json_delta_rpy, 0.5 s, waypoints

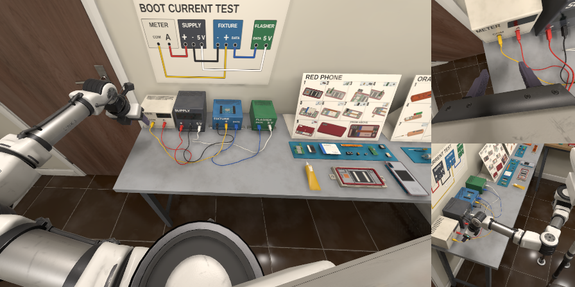R 821 177 144, 42 -12 -90, -27 -96 0, 66. Camera 246 -18 599, 64 -15 -76, -24 -97 0

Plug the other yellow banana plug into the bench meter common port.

{"done": true}
